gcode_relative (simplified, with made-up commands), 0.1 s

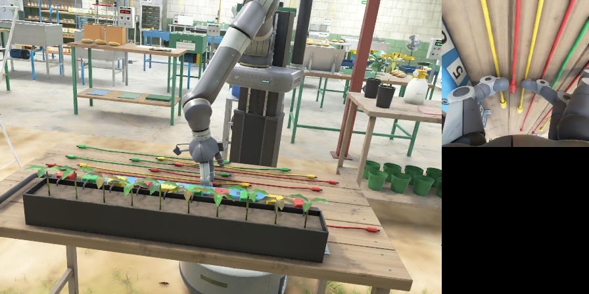R 558 60 7, -15 19 -97, -94 -33 8, 23, tips 0 -24 157, 30 125 157, 0 23 160, -30 125 157. Base. Camera 1640 534 572, -87 -36 -34, -41 91 9

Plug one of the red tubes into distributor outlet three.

G91 G1 X0.4 Y-0.2 Z1.7 A-2.2 B0.4 C0.3 S24.9
